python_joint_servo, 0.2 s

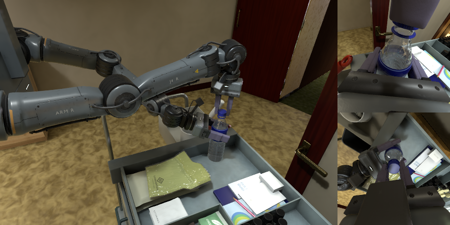R joints 78 -10 -7 26 17 -106 -59, 724 -132 1192, 0 0 -100, 80 -60 0, 29. L joints 74 1 -106 58 8 -31 -87, 743 -142 1094, 87 -43 -25, -45 -90 1, 62. Torso joints 532. Base. Camera 346 -717 1631, 24 79 -56, 96 -29 0
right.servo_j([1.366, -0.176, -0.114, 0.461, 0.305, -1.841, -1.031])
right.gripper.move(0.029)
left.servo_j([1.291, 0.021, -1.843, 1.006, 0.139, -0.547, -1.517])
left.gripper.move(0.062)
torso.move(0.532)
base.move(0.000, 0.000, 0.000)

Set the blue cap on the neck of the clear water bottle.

right.servo_j([1.410, -0.198, -0.140, 0.353, 0.523, -1.792, -0.765])
right.gripper.move(0.020)
left.servo_j([1.291, 0.022, -1.849, 1.012, 0.150, -0.553, -1.523])
left.gripper.move(0.057)
